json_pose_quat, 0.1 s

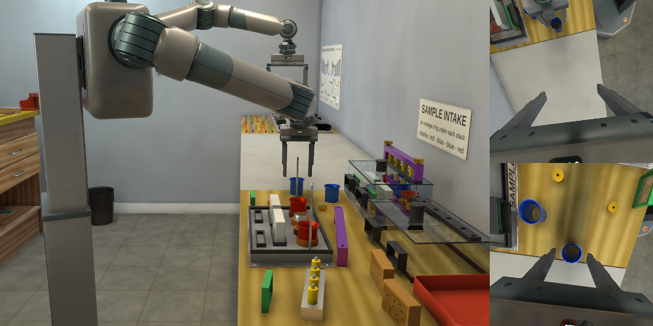R 664 27 76, 0 0 -100, -92 40 0, 78. L 750 277 327, 0 0 -100, -89 46 0, 128. Base. Camera -164 -1388 483, 39 89 -22, 92 -40 0
{"right": {"position": [0.664, 0.027, 0.076], "rotation": [0.002, 0.547, -0.837, 0.000], "gripper": 0.078}, "left": {"position": [0.750, 0.277, 0.327], "rotation": [0.000, -0.521, 0.853, -0.001], "gripper": 0.128}, "base": [0.000, 0.000, 0.000]}

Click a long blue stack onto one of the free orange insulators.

{"right": {"position": [0.663, 0.027, 0.056], "rotation": [0.001, 0.548, -0.837, -0.001]}}
